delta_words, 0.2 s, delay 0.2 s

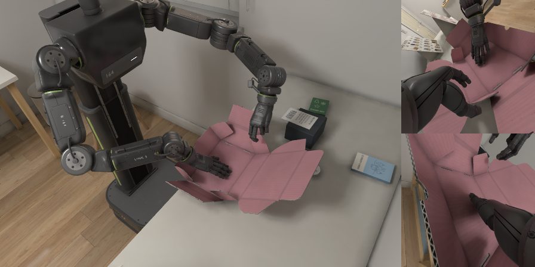R -64 874 662, -2 100 -1, 100 2 0, 25, tips 47 87 62, 23 120 82, 2 130 84, -14 122 82, -33 103 71. L 136 747 733, 14 99 7, 56 -14 82, 52, tips 13 -7 105, 20 -72 106, 5 -72 105, -8 -33 56, -18 -33 50. Base. Camera 1665, -7 71 70, 100 9 0

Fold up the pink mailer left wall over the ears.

R left 5 down 12 near 3 tipaway 1 cw 1 tipleft 4 close 15t500500500i499501497m497472521r500500500l500500500 L right 2 down 43 away 9 ccw 2 close 14t500487499i500506499m500507499r500499500l500501500
